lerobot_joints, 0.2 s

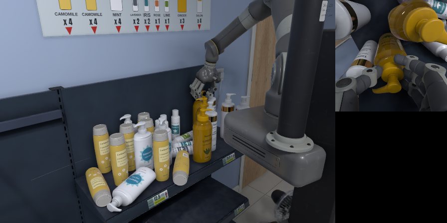R joints 42 50 42 89 -49 48 -91, 721 -126 234, 24 7 -97, 1 100 8, 41, tips 0 -29 175, 30 13 174, 0 35 179, -30 30 178. Torso joints 892. Base. Camera -368 568 601, 86 -38 -33, -41 -91 -3
{"j1.pos": 41.9, "j2.pos": 50.1, "j3.pos": 42.0, "j4.pos": 88.9, "j5.pos": -49.0, "j6.pos": 48.4, "j7.pos": -91.1, "grip.pos": 27, "thumb_x.pos": 0.0, "thumb_y.pos": -29.3, "thumb_z.pos": 174.9, "index_x.pos": 30.3, "index_y.pos": 13.5, "index_z.pos": 173.9, "middle_x.pos": 0.0, "middle_y.pos": 35.3, "middle_z.pos": 178.9, "ring_x.pos": -30.3, "ring_y.pos": 30.0, "ring_z.pos": 178.0, "t1.pos": 891.8, "forward.pos": 0.0, "left.pos": 0.0, "turn_left.pos": 0.0}

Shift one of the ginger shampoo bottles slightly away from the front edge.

{"j1.pos": 41.9, "j2.pos": 51.2, "j3.pos": 42.0, "j4.pos": 88.6, "j5.pos": -49.3, "j6.pos": 48.1, "j7.pos": -92.5, "grip.pos": 18, "thumb_x.pos": 0.0, "thumb_y.pos": -10.3, "thumb_z.pos": 168.9, "index_x.pos": 30.3, "index_y.pos": 13.0, "index_z.pos": 173.5, "middle_x.pos": 0.0, "middle_y.pos": 16.3, "middle_z.pos": 173.9, "ring_x.pos": -30.3, "ring_y.pos": 17.0, "ring_z.pos": 174.0, "t1.pos": 892.1, "forward.pos": 0.0, "left.pos": 0.0, "turn_left.pos": 0.0}
